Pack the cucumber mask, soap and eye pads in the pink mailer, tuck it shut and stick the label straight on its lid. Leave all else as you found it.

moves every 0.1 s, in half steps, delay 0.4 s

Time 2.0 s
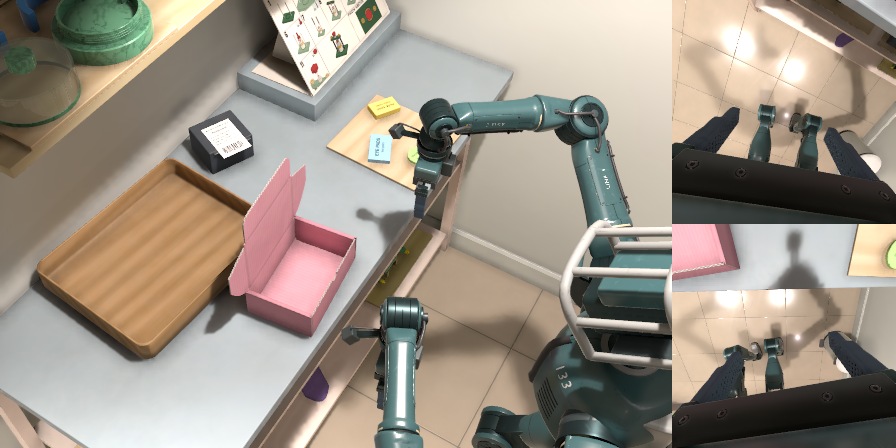C552 R551817519500600499534501594110e624775532 L530838422500600499533500594110e529793348

hold
R500496500 L500496500
R500488500e500488500 L500488500e500488500
R500476500e500474500 L500476500e500476500
R500466500e500464500 L500466500e500464500
R500458500e500460500 L500458500e500460500
R500448500e499456498 L500448500e501456502
R500452500e499458498 L500454500e500456500
R500456500e500458500 L500458500e500458500
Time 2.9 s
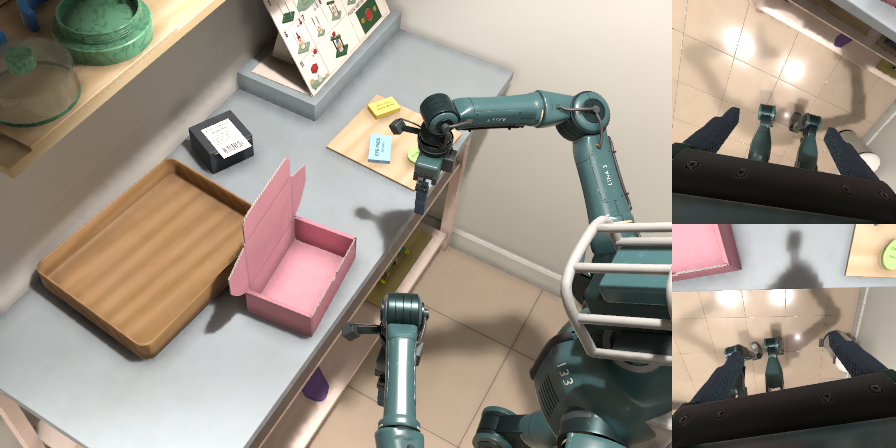C552 R551813519500600499534501594110e624772532 L530834422500600500533500594110e529790348

R500460500e500458500 L500458500e500458500
R500460500e500458500 L500458500e500458500
R500460500e500460500 L500460500e500458500
R500458500e500460500 L500460500e500460500
R500462500e500460500 L500462500e500462500
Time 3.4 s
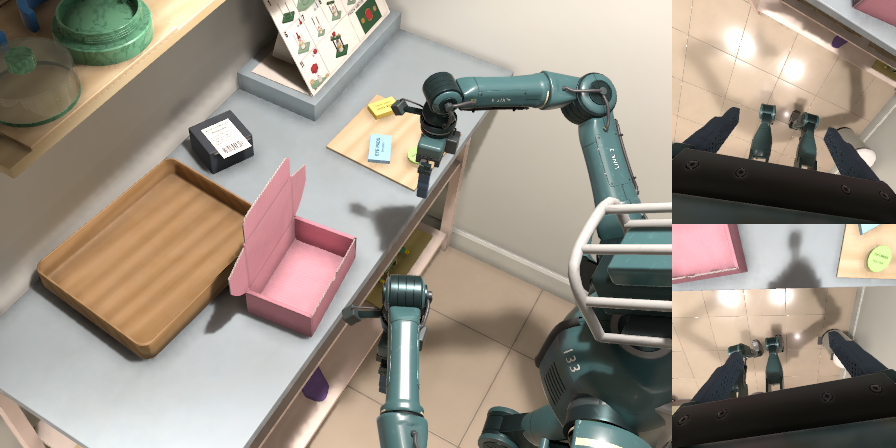C552 R551800519500600499534501594110e624761532 L530821422500600500534500594110e529778348

R500462500e500460500 L500462500e500462500
R500462500e500462500 L500462500e500460500
R500462500e500462500 L500462500e500462500
R500462500e500462500 L500462500e500462500
R500462500e500462500 L500462500e500462500
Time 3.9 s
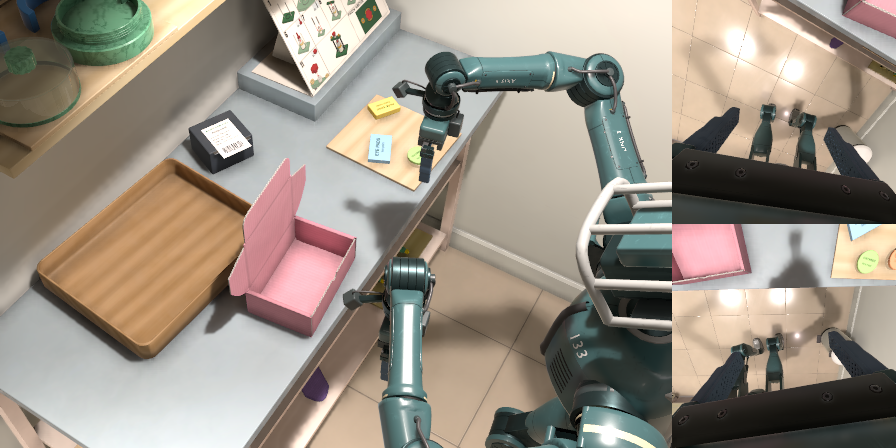C552 R551788519500600499534501594110e624747531 L530809422500600499533500594110e529765348

R500464500e500462500 L500464500e500462500
R500464500e500462500 L500464500e500464500
R500468500e501464502 L500468500e499466498
R500478500e501470504 L500478500e499470498
hold
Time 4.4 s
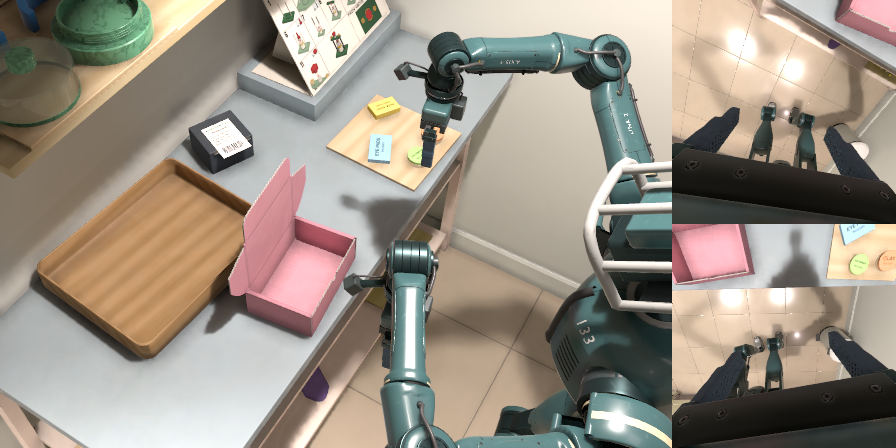C552 R551778519500600499534501594110e624738531 L530799422500600500533500594110e529756348

L500498500
R500500500
hold
hold
R489512478491516508500 L505498512514488491500
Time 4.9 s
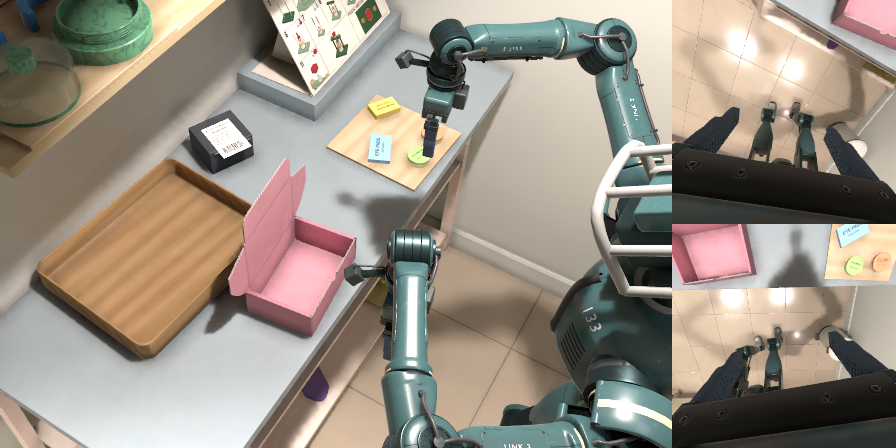C552 R551772519500600499534501594110e624730532 L531794422501600499533500594110e529748348

R476528453480532514497 L512496527529472481497
R465536425465550517500 L516488541542458469500
R460536403452566517500e509518514 L517474551552446459497
R463526398444572511500e512516511 L517456554554442452500
R470510400440570504497e513518512 L513440552553444448500
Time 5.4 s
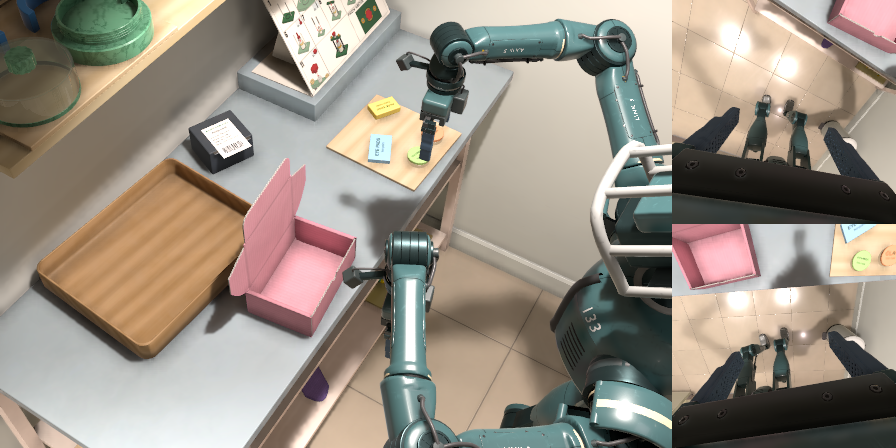C552 R550774516496600495542507591110e624731532 L531793424505600507527492596110e529749347

R476498407436568496500e512520514 L508428546549446440500
R479486413434564490500e512516511 L500418540545448436497
R481478422432562484500e511516509 L492412533543450433500
R482472432429558479500e511514509 L482408525540454430500
R483466443428556474500 L472406516537456426500
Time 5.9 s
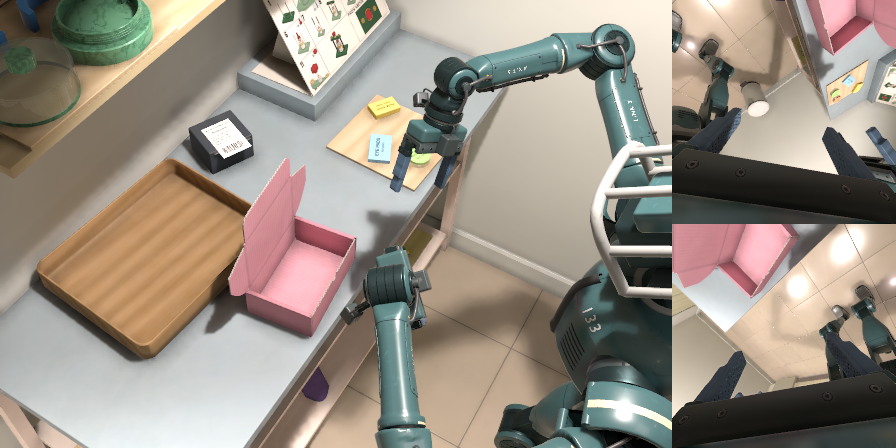C552 R540781490473587459582543537104e626736536 L535782438527576559465450579106e530759334

R484464453430554470497 L461408507536458425500
R482462463430550467500 L451412497535460423500
R480462473431548464500 L440420488532462420497
R479464484431548462500 L429432481531464419500
R478468492432546460500 L422442477529466420500
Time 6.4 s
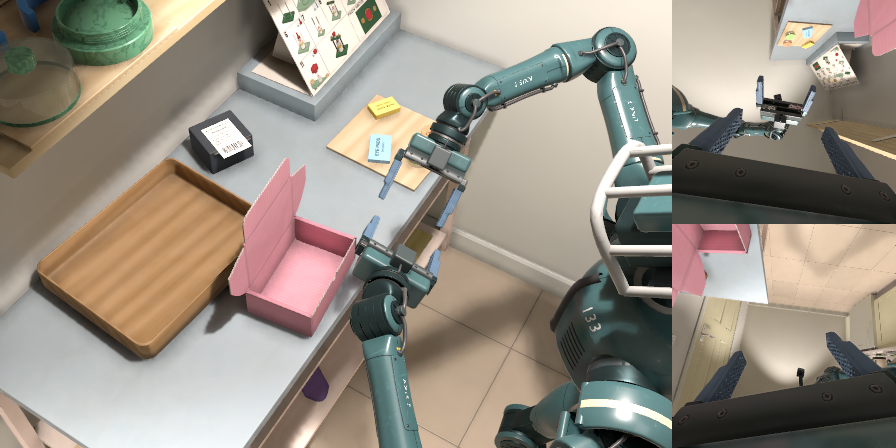C552 R535774471455557431589523460104e629740538 L530757445525527593409474532103e533766325

R477472501432544460500 L419456469528468419500
R475476511431544459497 L416470463528468416500
R476484518431542456500 L413488459527468417500
R477490525431542456500 L414504455525468416496
R478498529433544457500 L417522452523468415500
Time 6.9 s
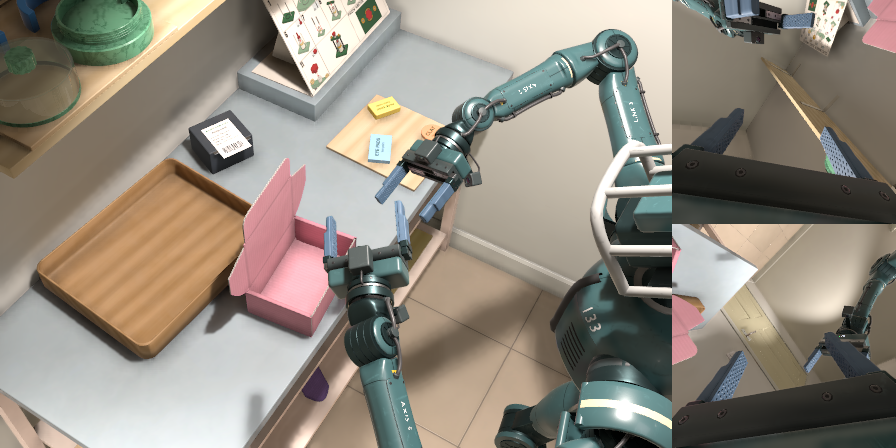C552 R529764465437529428558455432101e630742539 L512738440495489599410544500100e537766318

R480506535433544457500 L422538448523468415500
R483514538434542456500 L432554448520468415500
R484522543433544455497 L443570448519468414500
R489530543434546456500e501512504 L457582450516468413500
R495538546437546459500e502518506 L471590451513468416496
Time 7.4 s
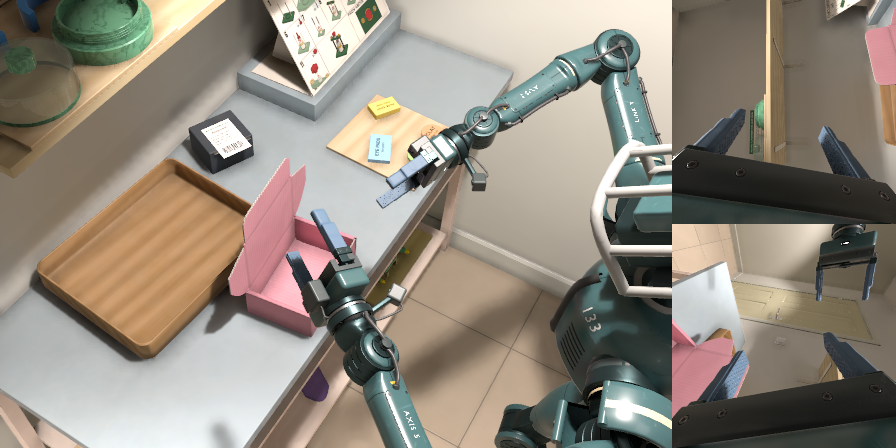C552 R523761472419516444503405468098e631742540 L489738429454487588472596499096e544753312

R501538541446540464500 L488584455509472427500e529438515
R504534533454536471500e501514504 L500574460507476437500e524448516
R505534530458534472500e499524508 L507570462505476441500e513470510
R510542536454540468497 L519582458500470435500e502504496
R518550540449548465500 L534594453498466426497e489538481
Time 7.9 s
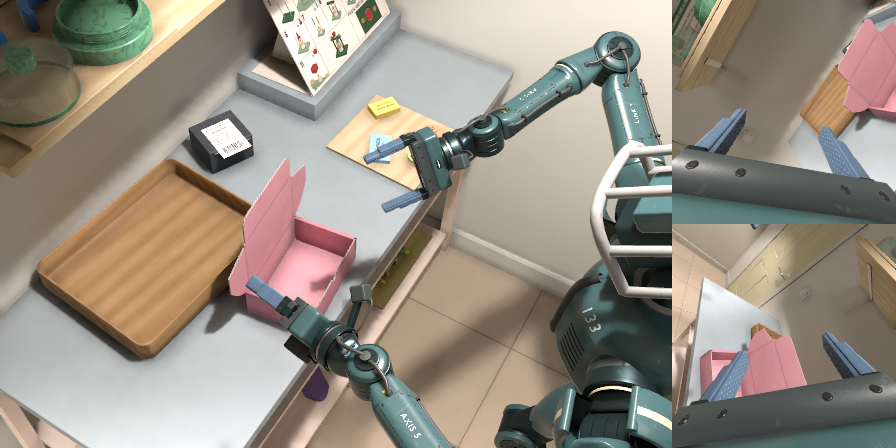C552 R520769484408525469464414536095e632744540 L477759414432523570547586518091e552737312

R528558542446556464500 L553598442494462421500e484558475
R535562544448560463500 L568594432488460421500e483560477
R544564546449566465500 L581584426481456422500e486554483
R552562545452570465500 L589572419474454425500e486540493
R562560545456574467500 L580550427472460440500e492522496
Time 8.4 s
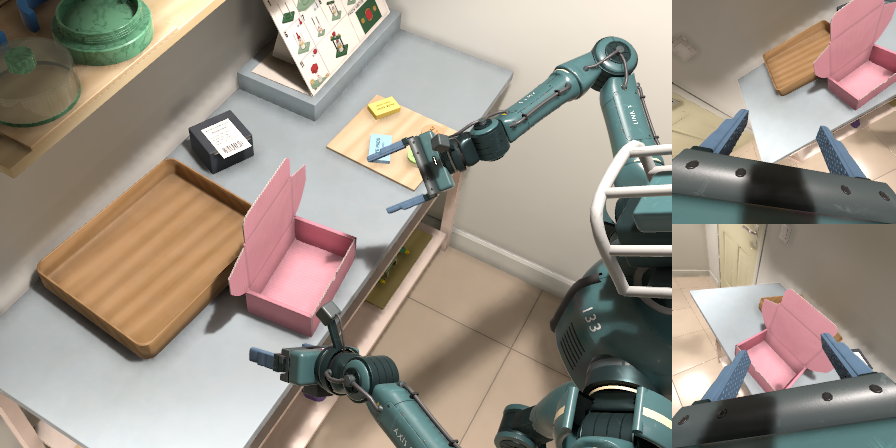C552 R523781494411545490468454582092e633748542 L482782402442563551581543539089e555735311

R567554545461578470496 L562528443475470458497e494512500
R576548546468580472500 L537514466484482475500e494510502
R583542545475584474495 L512504487
R587532544483588477500e496494498
R590520544490588479500e497488497
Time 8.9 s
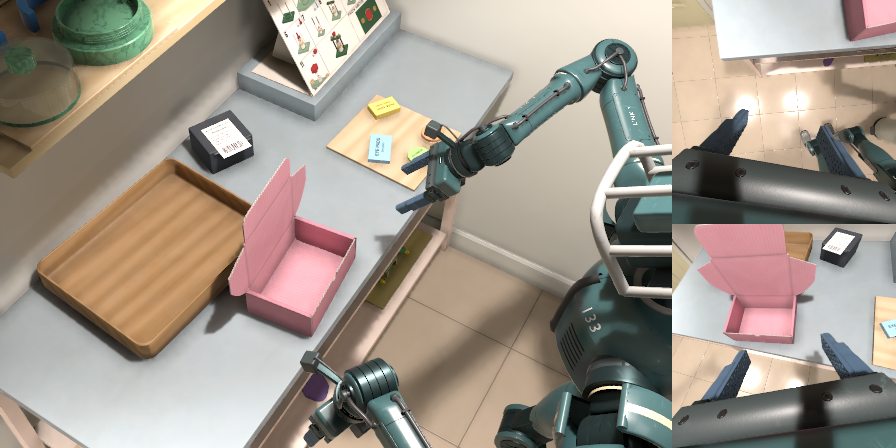C552 R537799507434573516524501597092e633750542 L504800382481597518574502567089e552747306

R578510536496576485500e500488497
R559504526502558490500
R536500514503534495500
R512500505
R501500502500502500500
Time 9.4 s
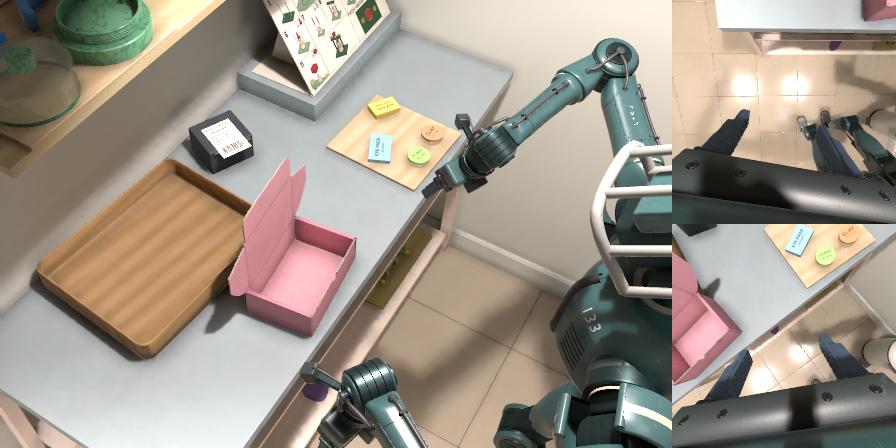C552 R561808519475589538587504549087e634749542 L507801379488598513571499571086e551748306

hold
hold
B504498502
B515493505
B528488509
R495504504499500498500 B539483513
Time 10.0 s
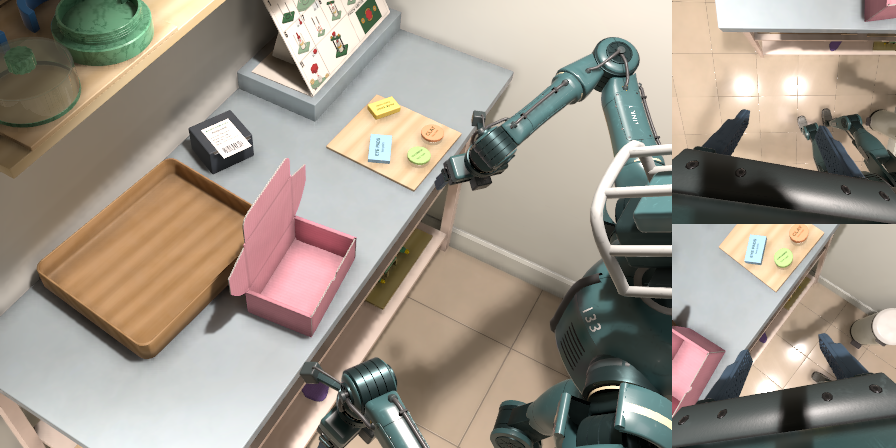C552 R567808522486589544596501529087e634749542 L507801379488598513571500571086e551748306

B547479516
B552477518
B553476519
B551477518
B545480515
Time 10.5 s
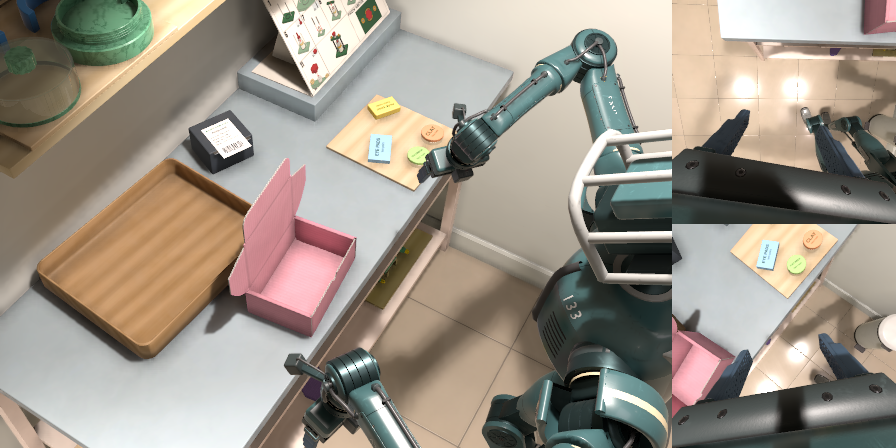C552 R556808528485589543595500531087e622748550 L499801384487598512569500573086e545748312

B537484512
B526489509
B513495505
hold
hold
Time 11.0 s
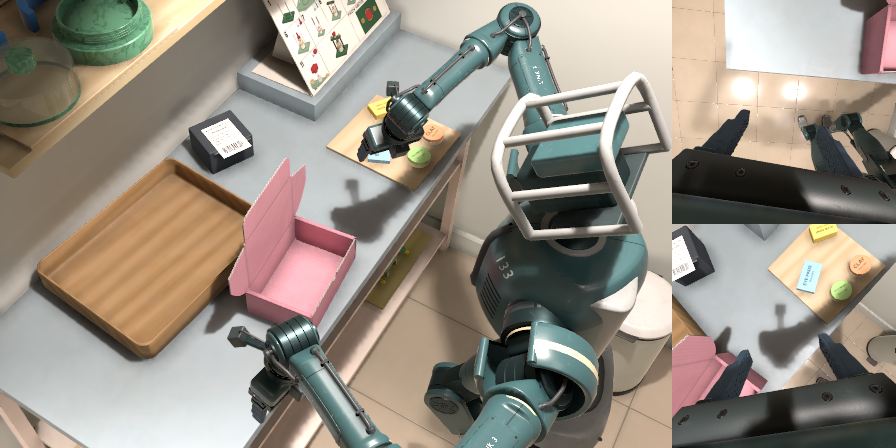C552 R523808545483589542592500538087e585748573 L476801397487598511563500577086e527748330

hold
hold
hold
hold
R504502502
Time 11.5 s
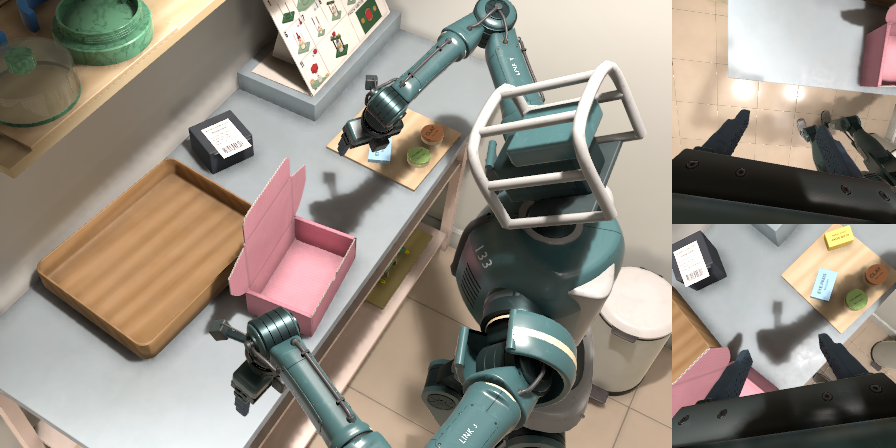C552 R517808546482589542592500539087e581748575 L473801398487598511562500578086e525748331

R516512515497500500500
R531524531493500498497
R547534546490502495500e575568523
R558542556490502495500e595584519
R564548561489502493500
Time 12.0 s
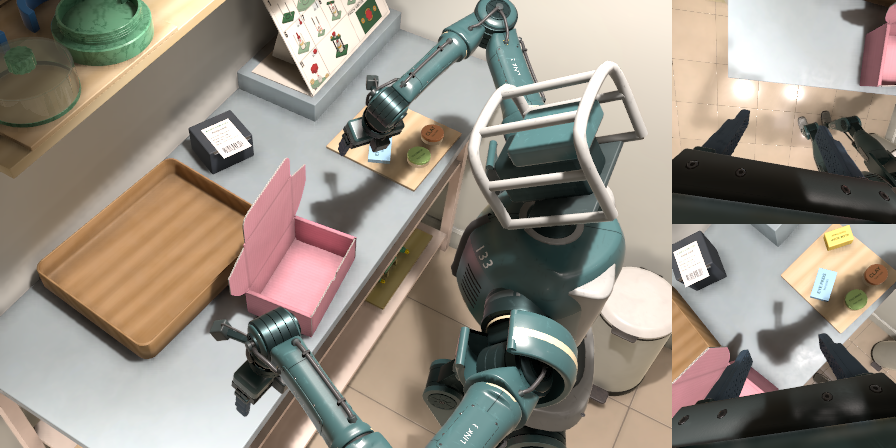C552 R517808547482589542592500539087e581749575 L473801398486598511562500578086e525748331

R564548561488502495500
R564548561488502495500
R566546562488502495497
R564548561490502495500e583544469
R562552558490502495500e571536466
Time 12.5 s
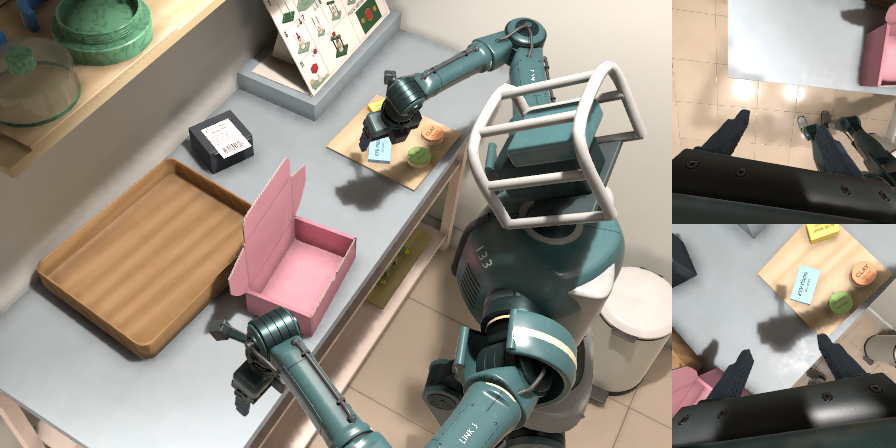C552 R531818560486593534592500538084e603767579 L473801398487598511562499578086e525748331

R557558554492500496500
R549564548495500497500
R538558536497500497500
R524542522499500498500
R512522511
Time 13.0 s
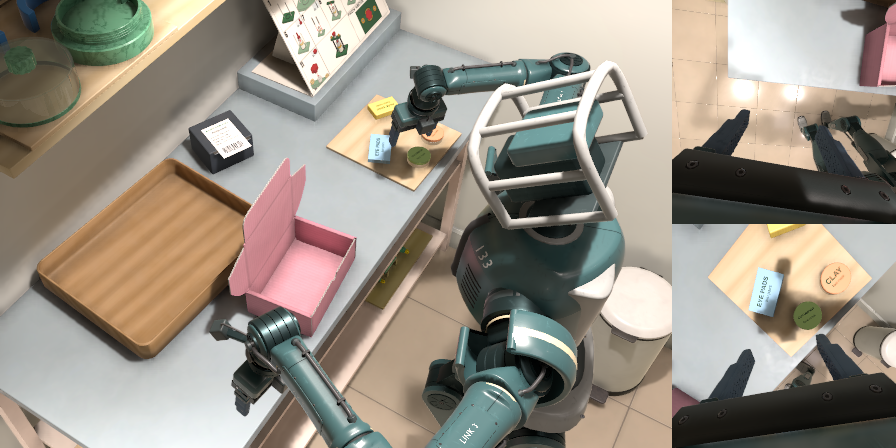C552 R550833578491597522593501537081e631784570 L473801398486598511562500578086e525748331

hold
hold
hold
R495514504
R492532509
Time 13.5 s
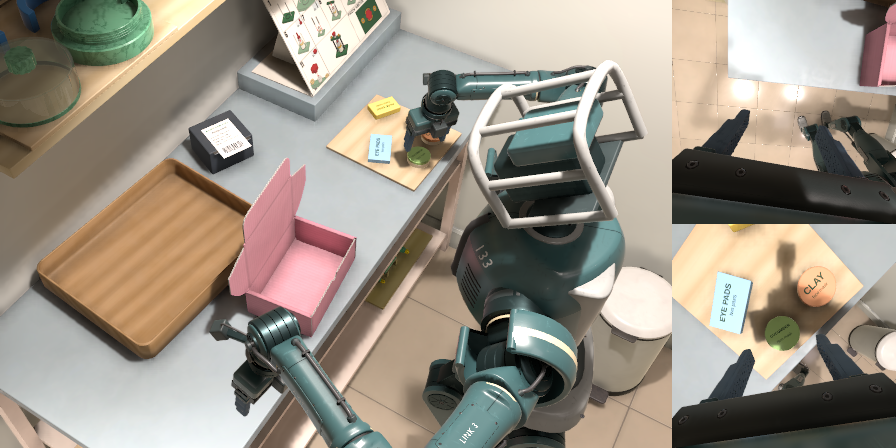C552 R557845585492598520593500537081e636785567 L473801398487598511562500578086e525748331

R492540509
R492540509e480482514
R495538507e480478514
R497534503498500501471e483480511
R500530500e485478510
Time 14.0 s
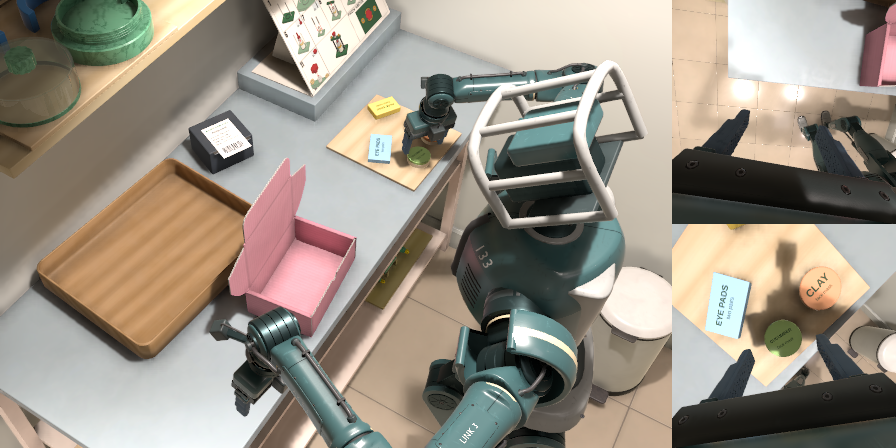C552 R556850587492598520593500537081e634784568 L473801398487598511562500578086e525748331

R500526500e486484509
R500514500e493496504
hold
hold
R500500500
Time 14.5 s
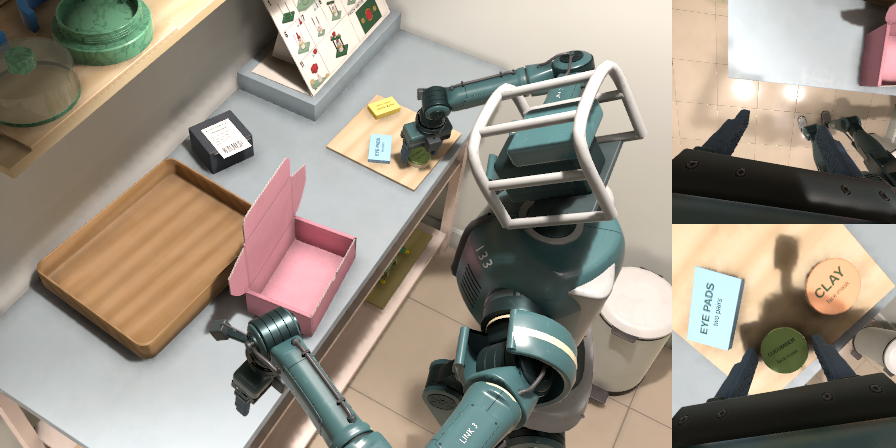C552 R555859588492598519593500537066e630779571 L473801398487598511562500578086e525748331

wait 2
R500476500e506494498
R497450497e513494494
R486434486499492498500
R468428475500484500500
R448442457500474500500
R432458445502466499500
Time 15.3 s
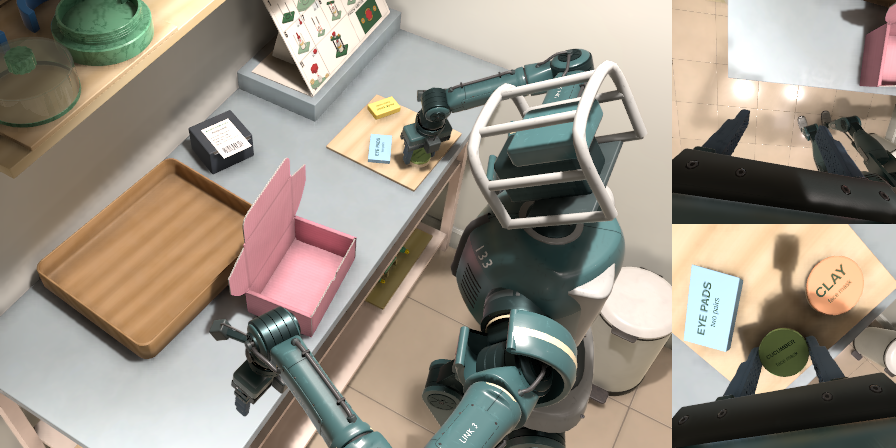C552 R555858588492598519593501537057e629778572 L473801398487598511562500578086e525748331

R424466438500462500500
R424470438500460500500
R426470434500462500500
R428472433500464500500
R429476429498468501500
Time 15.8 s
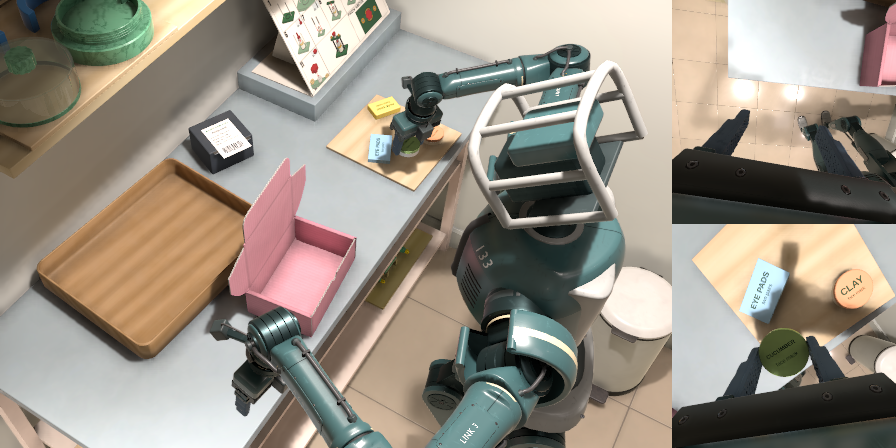C552 R544842579489598518584500554057e624776574 L473801398486598511562500578086e525748331

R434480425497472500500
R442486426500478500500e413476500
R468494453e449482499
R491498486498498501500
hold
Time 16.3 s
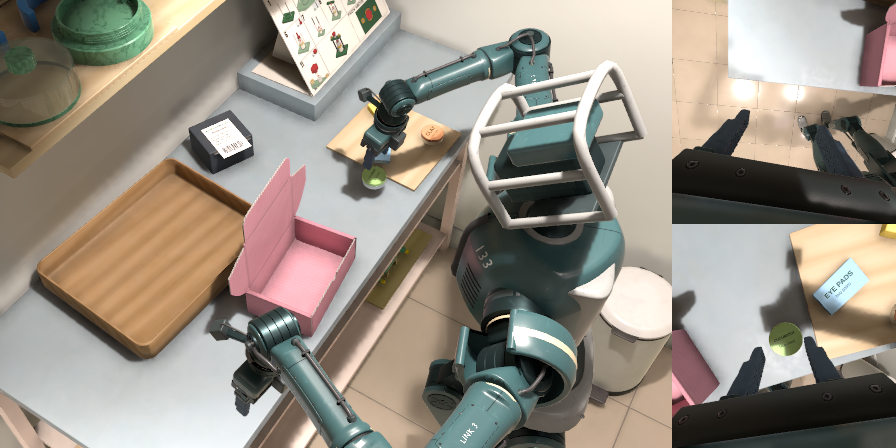C552 R524834560483598513560500580052e603771579 L473801398486598511562500578086e525748331

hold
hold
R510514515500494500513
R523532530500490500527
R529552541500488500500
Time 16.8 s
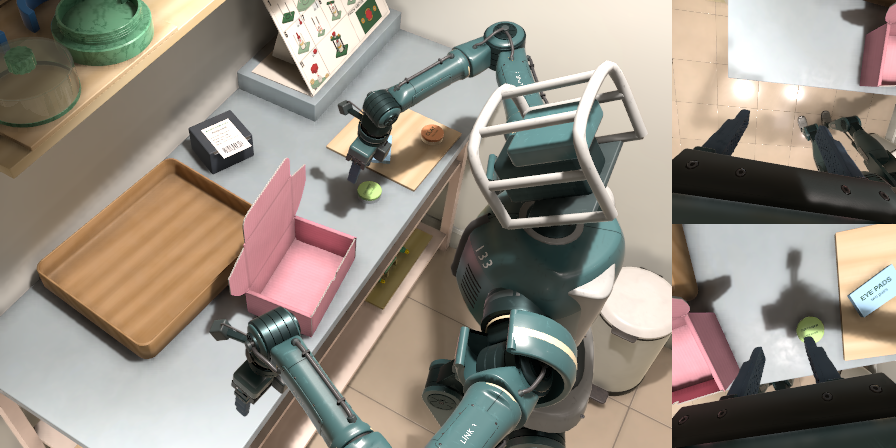C552 R516832550482598511552500585052e591767579 L473801398486598511562500578086e525748331

R529564544500486500517
R521560532500490500500
R513546515
R505524506500498500500
hold
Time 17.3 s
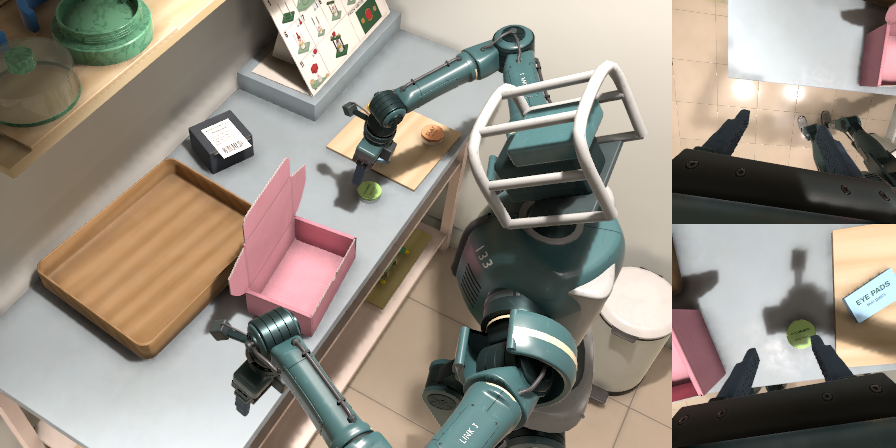C552 R520839556481598510547500588072e598770579 L473801398486598511562500578086e525748331

R500500500
hold
R500504500
R500520500
R500538500
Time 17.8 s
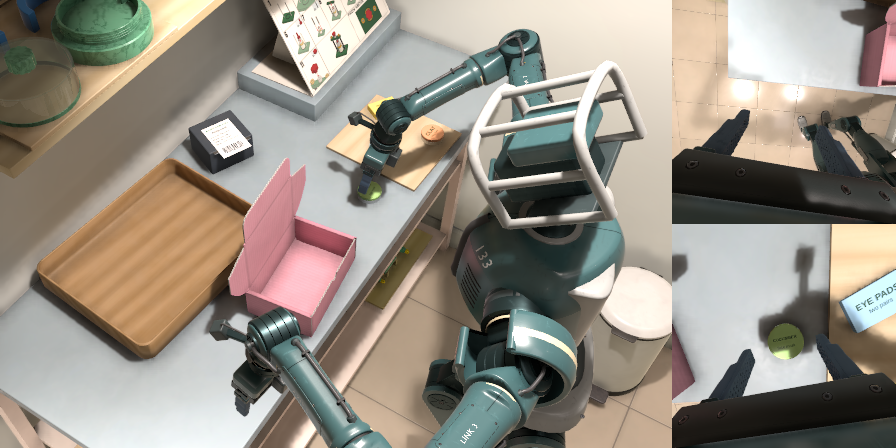C552 R523849560481598509542500591080e601772579 L473801398487598511562500578086e525748331

R500544500
R501542502502500499472
R501538502
R500532500
R500518500
R502506499
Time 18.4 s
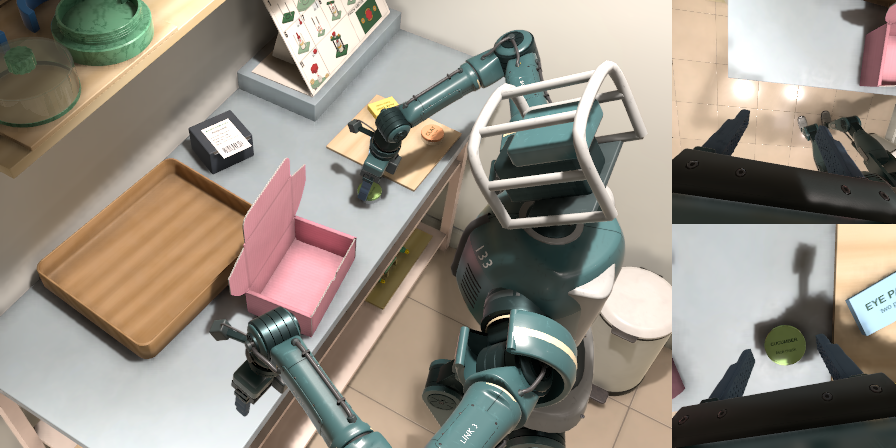C552 R523857560481598509542500591080e597773579 L473801398487598511562500578086e525748331

hold
hold
R500476500500500500495
R497448497
R491428486
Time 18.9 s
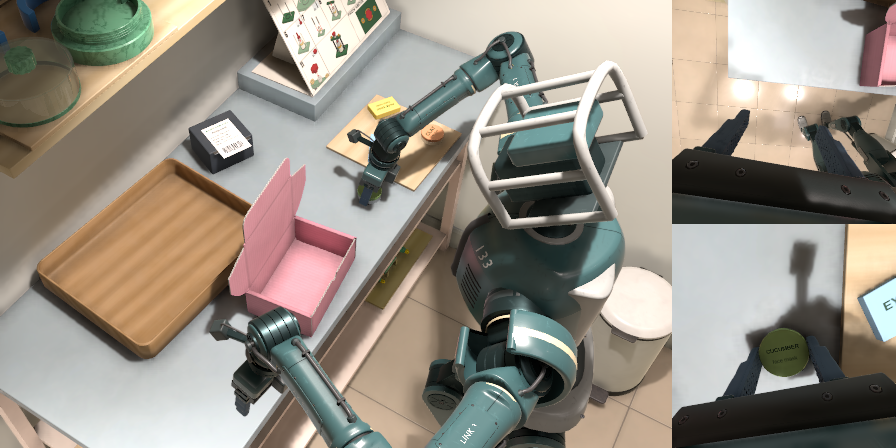C552 R524862560481598509542499591057e595774579 L473801398486598511562500578086e525748331

R484420472
R473426455e472480500 Le500500500
R463436437e448474500
R458444426e432474497
R457454418e418476490
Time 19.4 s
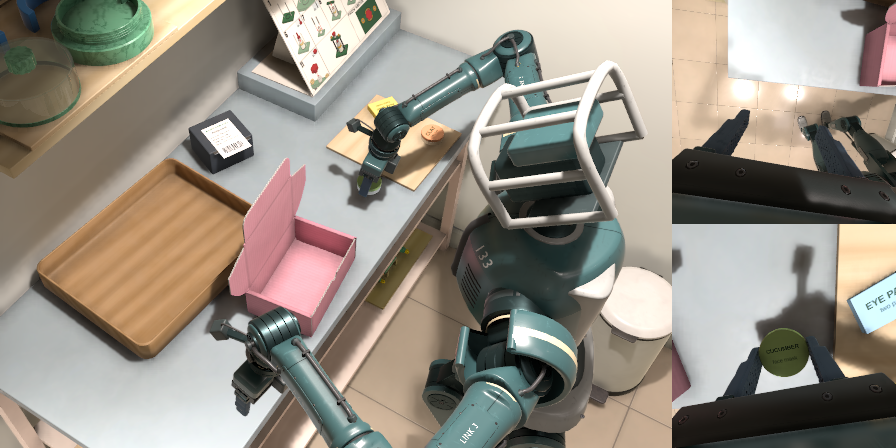C552 R522848557481598509542500591057e598772579 L473801398487598511562500578086e525748331

R456470414e411478484
R458484410e407478477
R457494408
R457502406
R458506404498500501500
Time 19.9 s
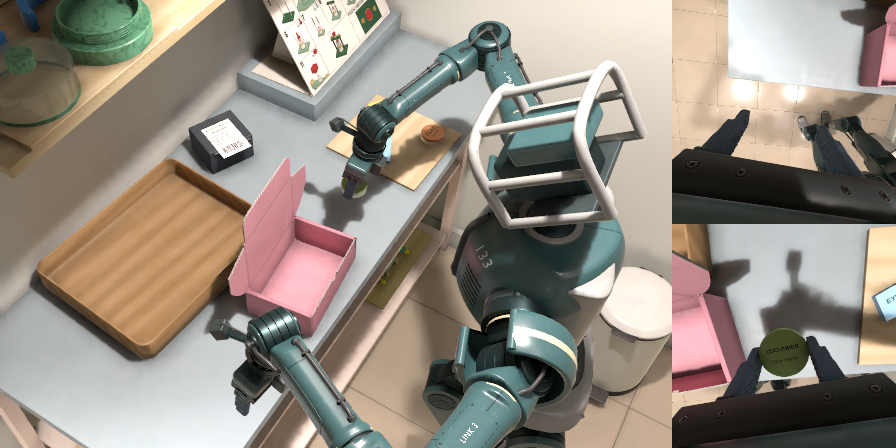C552 R511834536482598509542499591057e578765577 L473801398486598511562500578086e525748331

R460506406
R459506409e416498440
R459504411e423498437
R468504428e440498441
R479504450
